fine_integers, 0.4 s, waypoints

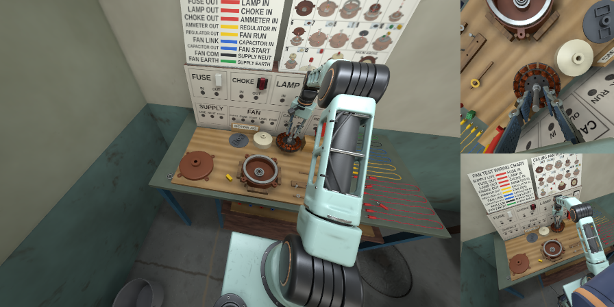R 655 -64 147, 0 -1 -100, 50 87 -1, 32. Base. Camera -5 150 722, 61 12 -78, 19 -98 0
65526,-6413,14702,-8043,-30366,194,3173,0,0,0

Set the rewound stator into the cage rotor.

65428,-6432,14002,-8058,-30392,195,3175,-11,25,-1
